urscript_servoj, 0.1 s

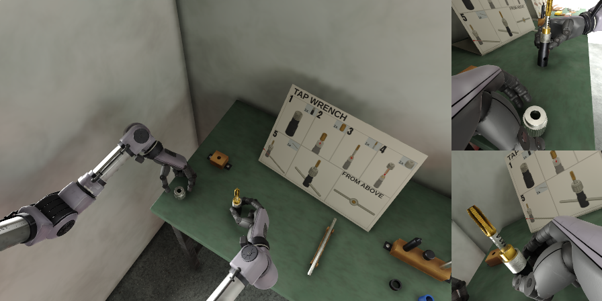R joints 29 -12 65 53 -51 5, 643 45 65, -2 92 -39, 100 3 2, 22, tips 16 27 124, 22 63 125, 5 64 125, -12 43 56, -28 41 51. L joints 30 16 71 62 -88 -24, 556 236 31, -33 -47 -82, -82 57 1, 56, tips 15 -11 124, 24 -82 125, 5 -82 125, -11 -40 66, -27 -37 59. Torso joints 509. Base. Camera 355 -230 1011, 36 40 -84, 73 -68 -2
servoj([0.4981, -0.2140, 1.1309, 0.9251, -0.8868, 0.0823]) # right
rq_move(197) # right
set_thumb([0.016, 0.027, 0.124]) # right
set_index([0.022, 0.063, 0.125]) # right
set_middle([0.005, 0.064, 0.125]) # right
set_ring([-0.012, 0.043, 0.056]) # right
set_little([-0.028, 0.041, 0.051]) # right
servoj([0.5151, 0.2789, 1.2353, 1.0737, -1.5396, -0.4207]) # left
rq_move(106) # left
set_thumb([0.015, -0.011, 0.124]) # left
set_index([0.024, -0.082, 0.125]) # left
set_middle([0.005, -0.082, 0.125]) # left
set_ring([-0.011, -0.040, 0.066]) # left
set_little([-0.027, -0.037, 0.059]) # left
set_torso([0.509])
set_base([0.000, 0.000, 0.0000])

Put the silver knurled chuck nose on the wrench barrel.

servoj([0.4906, -0.2129, 1.1237, 0.9201, -0.8855, 0.0794]) # right
rq_move(236) # right
set_thumb([0.017, 0.066, 0.106]) # right
set_index([0.020, 0.042, 0.117]) # right
set_middle([0.005, 0.044, 0.115]) # right
servoj([0.4924, 0.2694, 1.2537, 1.0673, -1.5294, -0.4196]) # left
rq_move(127) # left
set_thumb([0.015, -0.015, 0.124]) # left
set_index([0.024, -0.077, 0.125]) # left
set_middle([0.005, -0.077, 0.125]) # left
set_ring([-0.012, -0.040, 0.066]) # left
set_little([-0.027, -0.037, 0.058]) # left
set_base([0.000, 0.000, -0.0002])
